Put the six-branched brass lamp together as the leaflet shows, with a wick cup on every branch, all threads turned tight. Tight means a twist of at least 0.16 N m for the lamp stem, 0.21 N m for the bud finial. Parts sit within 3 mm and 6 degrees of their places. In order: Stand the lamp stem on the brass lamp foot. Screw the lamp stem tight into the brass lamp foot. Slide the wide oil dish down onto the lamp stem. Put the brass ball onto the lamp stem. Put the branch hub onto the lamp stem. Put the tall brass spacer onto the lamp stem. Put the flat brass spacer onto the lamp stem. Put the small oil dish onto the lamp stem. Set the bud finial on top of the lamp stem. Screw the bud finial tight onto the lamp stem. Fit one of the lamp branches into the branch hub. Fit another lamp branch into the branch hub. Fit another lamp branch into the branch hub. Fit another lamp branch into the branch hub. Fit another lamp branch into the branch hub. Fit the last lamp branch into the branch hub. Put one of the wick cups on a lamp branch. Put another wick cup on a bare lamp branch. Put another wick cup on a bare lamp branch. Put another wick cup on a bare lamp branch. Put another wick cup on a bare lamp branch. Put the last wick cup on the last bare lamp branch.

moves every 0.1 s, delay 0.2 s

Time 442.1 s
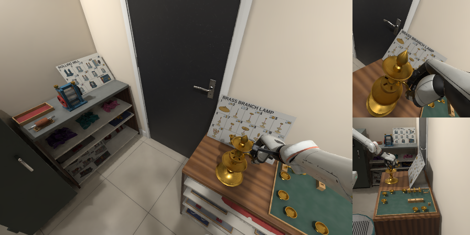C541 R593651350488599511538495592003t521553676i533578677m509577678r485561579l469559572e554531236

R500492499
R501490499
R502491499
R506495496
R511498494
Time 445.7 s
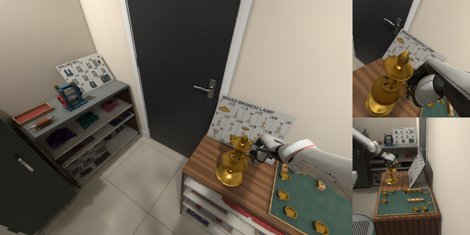C541 R593652350489599510538495592003t521553676i533578677m509577678r485561579l469559572e554531236

Rt500504499i500498500m500498499
R500501499t500499500i500501500m500501500
R500500499t500499500i500501500m500501500
Rt500498500i500502500m500502500
Rt500498500i500502500m500502500
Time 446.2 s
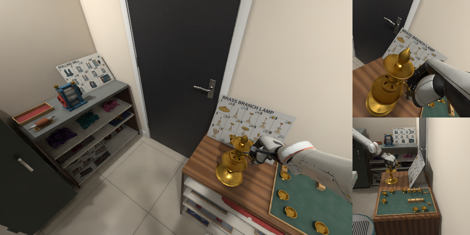C541 R593653350489599510538495592005t521552676i533579678m509578678r485561579l469559572e554531237

Rt500495500i500506500m500507500r500499502l500499502
Rt500494500i500507500m500509500l500500504
Rt500496500r500497508l501497507
Ri501503500r500498506l501499504
R500498499l501498506
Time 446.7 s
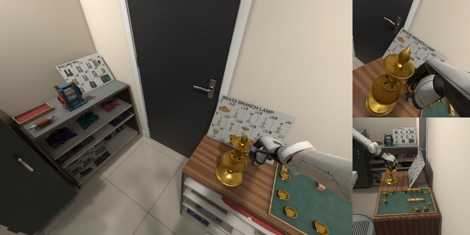C541 R593653350489599510538495592018t521546676i533585678m509585678r485560581l468559574e554531237

R500491499r500500503l501498504
R501482499t500503501i500498501m500497500r500499507l501498505
R506470499t500502500i499500500m500498499r500499505
R513461500t501508498i499497499m500495498r500500501l501501499
R525460502500501501500t500501500i500499500m500499500r500500501l501501500
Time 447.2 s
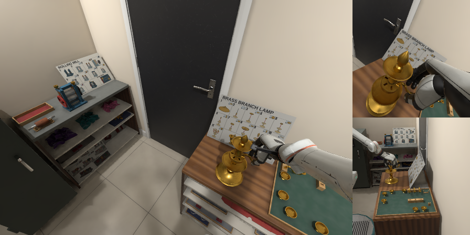C541 R593650350489599510538495592021t521545676i534588678m509588678r486557590l469555583e553531235

R536465506499502501500
R545474511499502501500
R550485514500502501500
R551498516500503501500
R552507517500503500500
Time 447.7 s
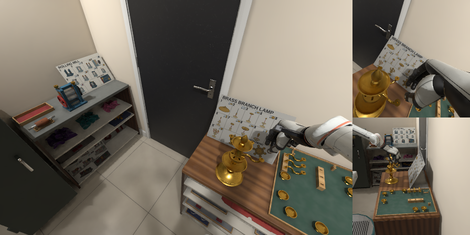C541 R608631353489599510540495591017t521548677i534586678m509586678r486557594l470556584e554531235

R548516515501503500500
R547521514502503500500
R545526514501503500500
R542530513501504500500
R540533512502504500500
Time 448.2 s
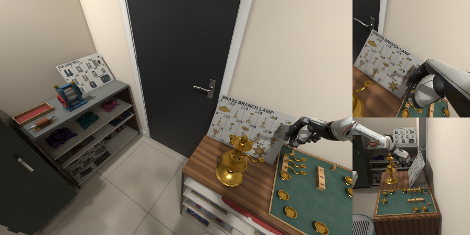C541 R635636362486598510545497589017t521547677i534586678m509586678r486557594l470556584e570536252

R540535511502503499500
R538537511501503499500
R537538511501504500500
R533537510
R530535509502502499500
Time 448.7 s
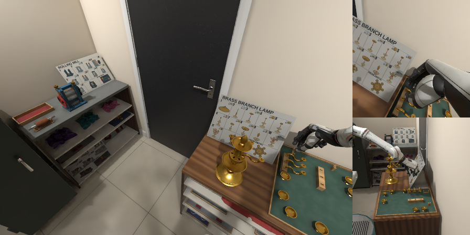C541 R658654369485598511549498587017t521547677i534586678m509586678r486557594l470556584e589547267

R526531508502503499500
R521526506
R515519505
R512515503
R506508502501501499500
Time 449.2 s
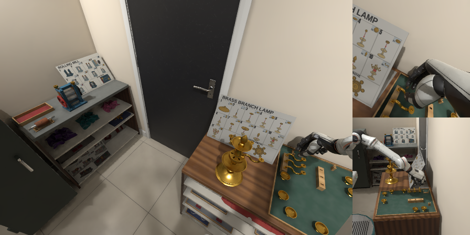C541 R673672374483598512552498585017t521547677i534586678m509586678r486557594l470556584e602562275

hold
R499499500
hold
hold
hold
